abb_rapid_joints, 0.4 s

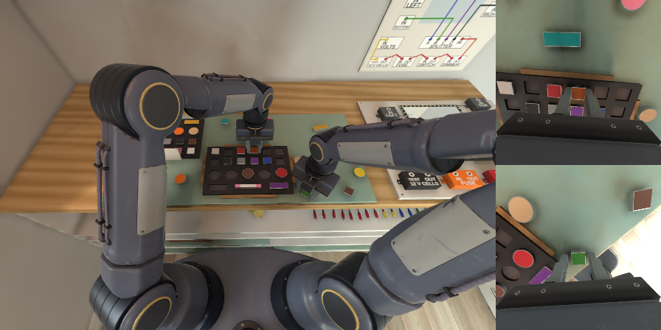R joints -27 15 -19 129 -23 42 66, 329 -182 27, 0 0 -100, -64 -77 0, 38. L joints -33 50 -4 81 -17 60 40, 489 -28 33, 0 0 -100, 0 -100 0, 25. Torso joints 410. Base. Head -1 56. Camera 43 -2 611, 55 -1 -83, -1 -100 0
T_ROB_R: MoveAbsJ [-27.2,15.1,-18.8,128.6,-22.5,42.3,65.9], vmax, fine, tool0;
T_ROB_R: g_MoveTo 38.0;
T_ROB_L: MoveAbsJ [-32.7,50.0,-4.0,81.3,-16.7,59.9,39.6], vmax, fine, tool0;
T_ROB_L: g_MoveTo 25.0;
Set_torso [409.5];
Set_base [0.0,0.0,0.0];
Set_head [-0.8,56.5];

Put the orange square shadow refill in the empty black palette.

T_ROB_R: MoveAbsJ [-27.2,15.1,-18.7,128.7,-22.5,42.3,65.9], vmax, fine, tool0;
T_ROB_R: g_MoveTo 19.0;
T_ROB_L: MoveAbsJ [-32.6,50.3,-4.0,81.4,-16.8,59.6,39.4], vmax, fine, tool0;
T_ROB_L: g_MoveTo 40.0;
Set_base [0.1,0.0,0.0];
